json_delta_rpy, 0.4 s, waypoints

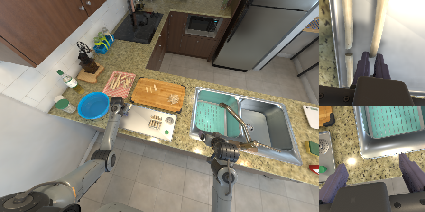R 428 -231 1161, 50 0 -87, 0 -100 0, 94. L 498 385 957, 0 0 -100, -9 -100 0, 13. Base. Head 15 63. Camera 221 16 1815, 44 12 -89, 26 -97 0

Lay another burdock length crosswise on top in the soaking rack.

{"right": {"position": {"x": 0.4, "y": -0.1, "z": 0.2}}, "left": {"position": {"x": 12.2, "y": -82.7, "z": 63.4}, "rotation": {"roll": 0.2, "pitch": -0.1, "yaw": -35.2}, "grip": 0.12}, "base": {"forward": 0.0, "left": 0.1, "turn_left": 0.0}}
